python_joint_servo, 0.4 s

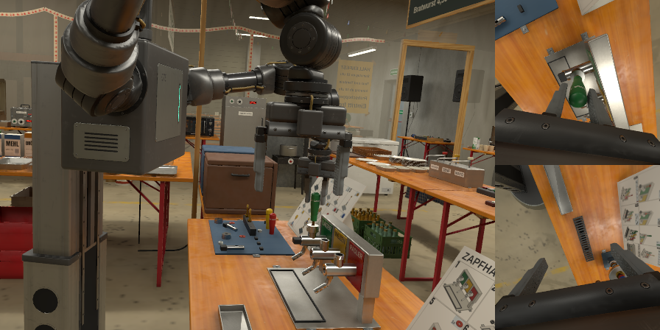R joints 141 47 -134 122 -70 25 -124, 436 -361 1169, 0 0 -100, 99 17 0, 110. L joints 104 32 -115 105 -70 7 51, 514 243 1016, 0 0 -100, 93 -36 0, 35. Torso joints 824. Base. Camera 409 -989 1287, -8 99 -15, 99 9 7
right.servo_j([2.452, 0.820, -2.347, 2.123, -1.216, 0.442, -2.158])
right.gripper.move(0.110)
left.servo_j([1.809, 0.555, -2.002, 1.837, -1.226, 0.114, 0.889])
left.gripper.move(0.035)
torso.move(0.824)
base.move(0.000, 0.000, 0.000)

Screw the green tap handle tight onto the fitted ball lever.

right.servo_j([2.452, 0.820, -2.347, 2.123, -1.215, 0.441, -2.159])
left.servo_j([1.812, 0.551, -2.009, 1.836, -1.221, 0.117, 1.860])
